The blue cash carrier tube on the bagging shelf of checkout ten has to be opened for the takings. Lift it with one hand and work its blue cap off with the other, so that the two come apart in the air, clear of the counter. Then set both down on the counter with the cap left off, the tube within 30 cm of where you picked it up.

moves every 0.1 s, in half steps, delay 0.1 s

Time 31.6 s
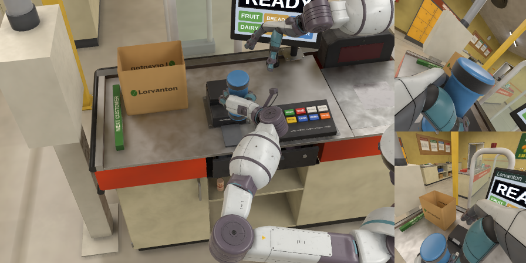C546 R544740573456588480459500591119t521486652i530630654m506630655e692712578 L531781574505534594600500495036t522472651i530418653m506413654e512780417

R481500497e472510507 L531496501
R494500497500500500500e492504503
R501498499
hold
R500502500t500501501i500499501m500498500 L500500500497502500500
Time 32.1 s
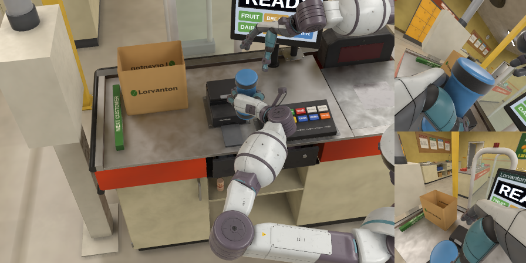C546 R541740572457588481459500591119t521486652i530630654m506630655e688714579 L535781574506534594600500494036t522472651i530418653m506413654e512780419

R496512499t500505501i500495501m500495500e496508507 L499502504493502502500
R494522497t500508501i500492501m500492500e491516516 L499500507489500503500
R491530498i500491500m500495500e486524522 L501500511486500504500
R491530498m500495500e487520518 L502500513485500505500
R490532496i500502498m500495500 L499502510486500504500
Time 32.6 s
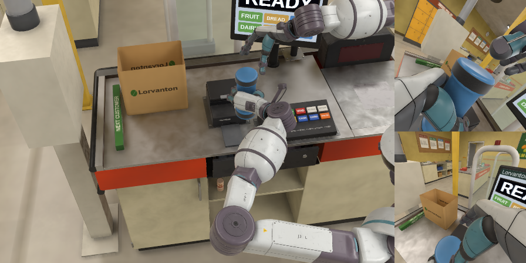C546 R540746572457588481459500591105t521494653i530617656m506623654e686718583 L535782576506543590600502493036t522472651i530418653m506413654e513776421

R490530493i500503499 L500498508489500503500
R490530493i500500499 L502498504493500502500
R488526495t500501499i500498500
R488526495t500502500m500499500
R488522495t500503500 L499498499
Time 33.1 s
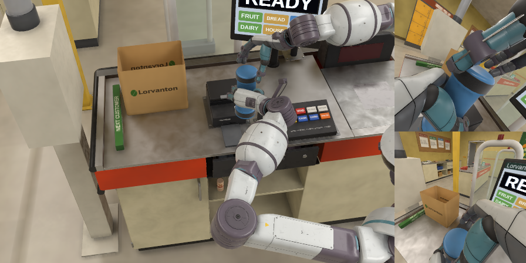C546 R536754571457588481459500591101t522496653i530618655m506618654e684719584 L535782577505547588600503493036t522472651i530418653m506413654e514773423

R493518496
R494512497t500501500
R499506499
hold
hold
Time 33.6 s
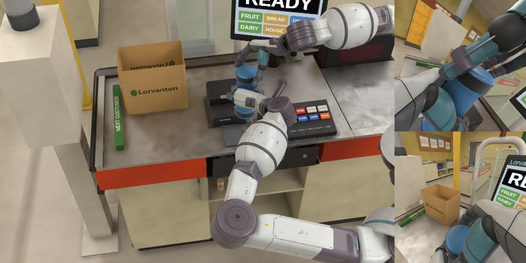C546 R535757570457588481459500591099t522498653i530618655m506617654e682719584 L535782577505547588600503493036t522472651i530418653m506413654e514773423

Rt500502500i500499500m500498500
Rt500505500i500496500m500495500
R500500500t500505500i500496500m500495500
Rt500505500i500496500m500495500
Rt500505500i500496500m500495500
Rt500505500i500496500m500495500
Rt500505500i500496500m500495500
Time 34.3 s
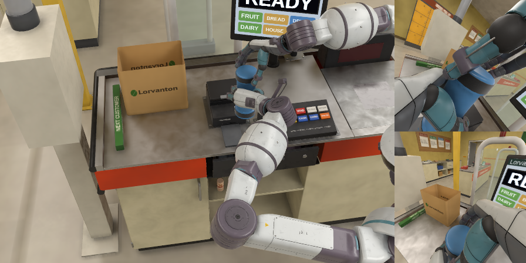C546 R535757570457588481459500591085t522506653i530612655m506610654e682719584 L535782577505547588600503493036t522472651i530418653m506413654e514773423

Rt500504500i500496500m500495500
Rt500504500i500496500m500501500
Rt500504500i500496500
Rt500504500i501500500
Rt499500500m500499500
Rt500510500i500492500m500495500
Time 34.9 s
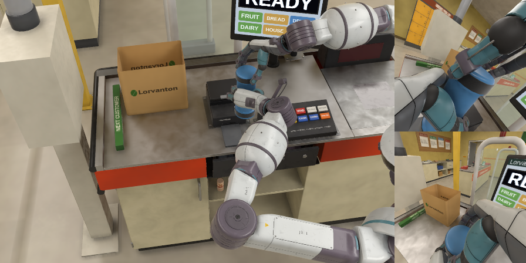C546 R535757570457588481459500591073t521513653i530606655m506607655e682719584 L535782577505547588600503493036t522472651i530418653m506413654e514773423

Rt501521498i499484499m500491499
Rt502530496i499479498m500489498 Lt504477495i499511498m500510496
Rm500490499
Rt502530495i499479498m500489498
Rm500489499
hold
R500498500
R500494500
R501486499
R501480499
R501472499
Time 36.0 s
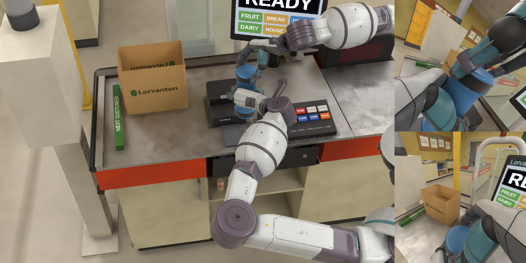C546 R535756570458588480459500591072t521514653i529606654m505607654e682719583 L535781577505547588600503493036t523472651i529418653m506413654e514772423

R503464500
R501466501
R500466500
R501470499e496496496
R501480499
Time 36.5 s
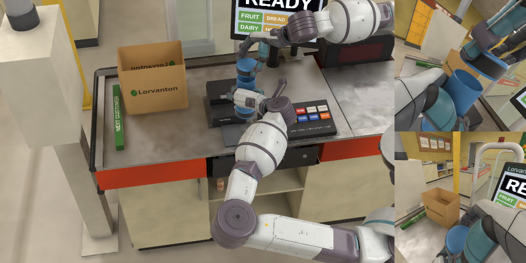C546 R535746570457588481459500591072t521514653i529606654m505607654e682717581 L535782577505547588600503493036t523472651i529417653m506413654e514773423

R500494500
hold
hold
R512512516500508500500 L489500498
R526524534500516500500 L476502497500498500500
R535532548500522500500 L464502495
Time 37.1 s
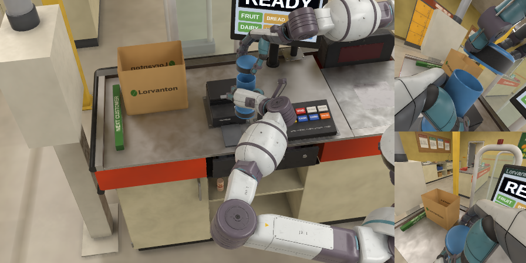C546 R537747572457588483463500593072t521514653i529606654m505607654e684717582 L533782577505547588600503493036t523472651i529417653m506413653e514773422

R538538556500524500500 L457504494500496500500
R541546562500528500500e528512514 L444504490e496512480
R544552567500530500500 L434506489499496499500e496514478
R544560567500530500500 L426508487499494499500e496514472
R544566564500528497500 L420508487500494500500t502477496e496516475
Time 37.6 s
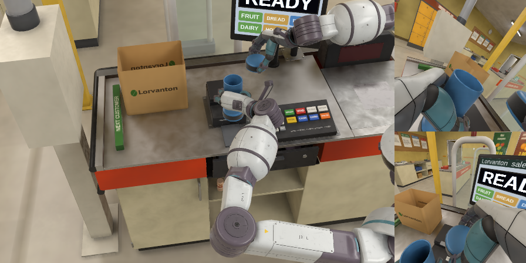C546 R548759589453588493486500599072t521514653i529606654m505607654e692720586 L518784575502548588600502496036t523472651i529417653m506413653e513776416

R540568560500526497500 L416506486501494501500e497512473
R538576556501526499500 L413512486499494501500e498512479
R532578551501524499500 L413510492500494500500e498512482
R531584547501522499500 L415518493500494500500e497520489
R528584544500520500500 L415522496500494500500
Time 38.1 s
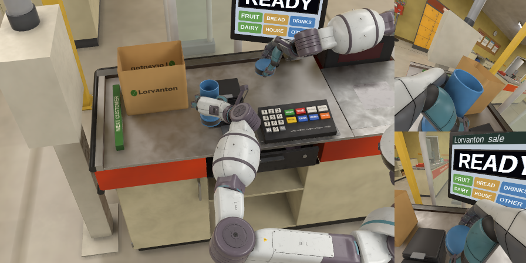C546 R558779605453588504510500600072t521514653i529606654m505607654e696726590 L495787572498548588600502501037t522473652i529417653m506413654e512780411

R526590540499518499500 L416528500500494500500
R526590540499516499500 L419530503500494500500
R524590536501516499500 L421534507500494500500e496526513
R523592534501516499500 L425536508500494500500
R517592529500514500500 L432542506500494500500
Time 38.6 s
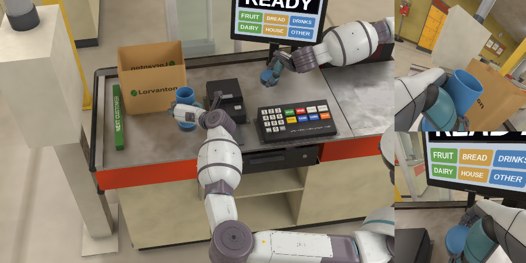C546 R565803616455588512525500597072t521514653i529606654m505607654e694733595 L473795572494548588600502506037t522473652i529417653m506413654e511785413

R512586519500508500500 L451546504
R508576510500504500500e487544526 L472552501
R503564503e490556532 L489548501501498501500
R501556501e491544525 L497542500
R500540500e492522512 L503532500t501476495i501511498
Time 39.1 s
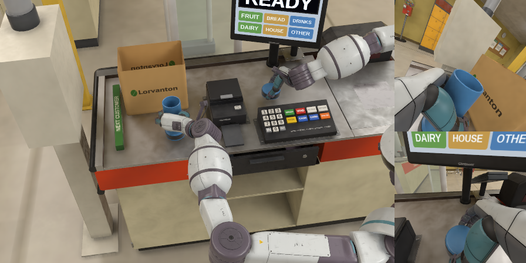C546 R567826620455588514531500595072t521514653i529606654m505607654e691744602 L463809573492547588600502508037t522473652i529417653m506413654e511791414

R501524499e493510505 L501520499
R501514496e494506503 L503510497
Re497506503
R499512501
hold
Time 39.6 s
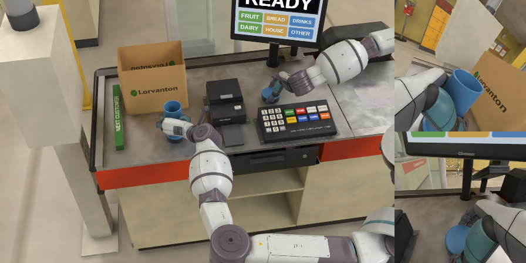C546 R568827619455588516531499595072t521514653i530606654m506607654e690745602 L464811573491547588600503509037t522472652i530417653m507412654e511792414

Rt502523497i499484499m500491499 L497510503t502483496i499509498m499508497
Rt500508500i500495500m500497500 L499508504t500494499i500503499m500503499
R499510501t500499500i500501500m500501500 Lt500501500i500499500m500499500
R499508501 L500506503
Ri500501500 Li500499500m500499500
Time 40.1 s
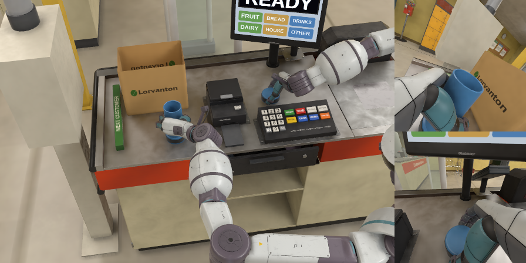C546 R567828619456588515531499595075t521511653i530607654m507607653e690745602 L464811573491547588600502509041t522475652i530416653m507411654e511792414

Rt500501500i500501500m499502501 Lt499500500i500499500m500499500
R499508501497500500500t500498500i500503500m499504501 Lt499502500i500497500m500497500
Rt500493500i500507500m499509501 Lt499507501i500489501m500491500
R500506503t500488500i500509500m499514501 Lt499513501i500482501m499488500
R500494503t500487500i500510500m498518501 L499502501t500515501i500480501m499488500
R501478501t500491500i500508500m498520500 L500500500t500513500i500486500m499489500
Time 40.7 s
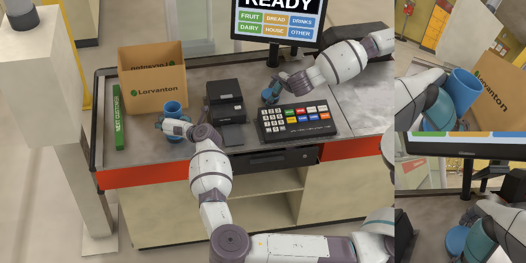C546 R567827619456588515531499595098t521500653i530617655m506619654e690744602 L463812573491547588600502509068t521487653i530397654m506398654e511792414

R503454500i500504500 L501494490t500511500i500490500m500489500
R507434498m500499500 L502486474t500511500i500492500m500489500e500498473
R510422495i500499500m501492501 L504476457t500511500i499490500m500489500e501496457
R511422494m501491501 L506470446t500508500m500492500e502490450
R512422495 L507460433t500503500i500495500e505482435
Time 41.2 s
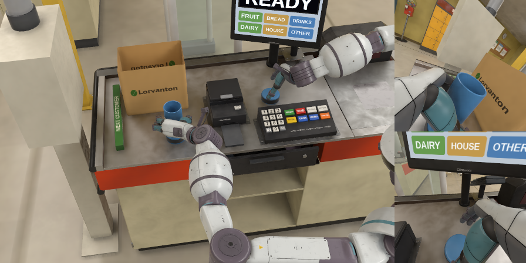C546 R569811619455588514531500595106t521495653i530620655m506623655e696739599 L464807565491547588600502509102t521504653i530382654m506382654e511791406

R514424496m500497500 L507454423e509478422
R511432497 L509442419e512474422
R510444495 L509440422e513476429
R504468498 L506438430e515478433
L505442437e515478441
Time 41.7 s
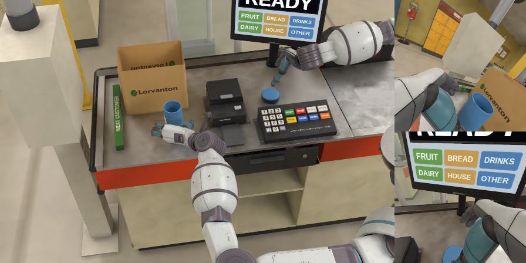C546 R572795618455588514531500595105t521495653i530620655m506620655e701734596 L466794546491547588600502509104t521504653i530379654m506380654e514785387

L505450450e513480455
L504462463e510490468
L503480479e506492481
R500500500 L501494493e503496494
hold
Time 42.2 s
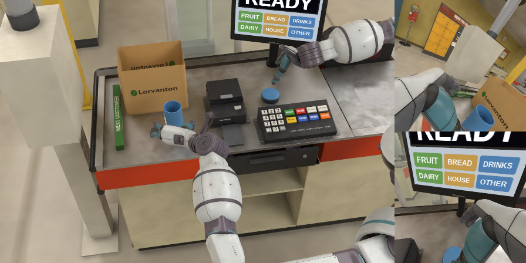C546 R572795618456588514531500595104t521495653i530620655m506620655e701734596 L467784536491547588600502509104t521504653i530379654m506380654e516782379

hold
hold
L500500500
hold
hold
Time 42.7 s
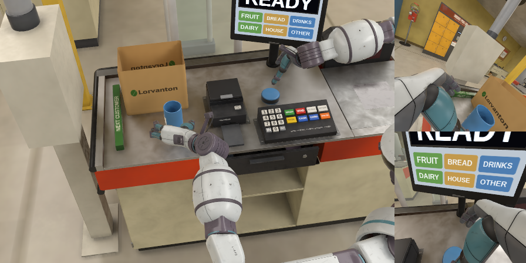C546 R572795618456588514531500595104t521495653i530620655m506620655e701734596 L467784536491547588600502509104t521504653i530379654m506380654e516782379

hold
hold
hold
hold
hold
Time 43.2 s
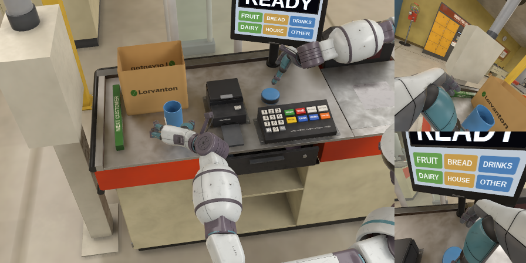C546 R572795618456588514531500595104t521495653i530620655m506620655e701734596 L467784536491547588600502509104t521504653i530379654m506380654e516782379

done
